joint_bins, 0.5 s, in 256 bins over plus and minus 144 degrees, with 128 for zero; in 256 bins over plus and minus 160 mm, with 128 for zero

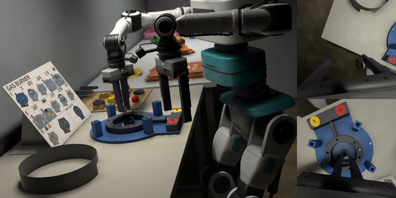R joints 95 12 -100 76 -83 83 -57, 506 -34 91, -1 -1 -100, 86 51 -1, 24. L joints 113 69 -107 96 -81 94 -151, 449 409 177, 0 0 -100, 5 -100 0, 128. Torso joints 344. Base. Camera 867 1586 587, -26 -92 -28, -94 31 -14

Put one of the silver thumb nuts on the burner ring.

125 117 129 110 128 129 98 0 128 128 128 128 128 128 128 255 128 128 128 128
